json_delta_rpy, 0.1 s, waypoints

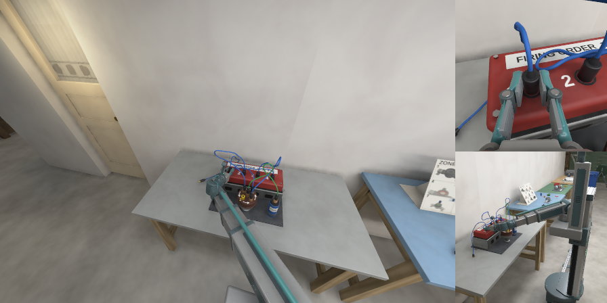R 719 349 187, 93 -19 -32, -20 -98 0, 22. Base. Camera 39 191 901, 76 19 -63, 25 -97 0

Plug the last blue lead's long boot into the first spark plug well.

{"arm": {"position": {"x": -0.6, "y": 0.2, "z": 0.9}, "rotation": {"roll": 0.5, "pitch": 1.2, "yaw": -0.1}, "grip": 0.37}, "base": {"forward": -0.1, "left": 0.4, "turn_left": 0.0}}
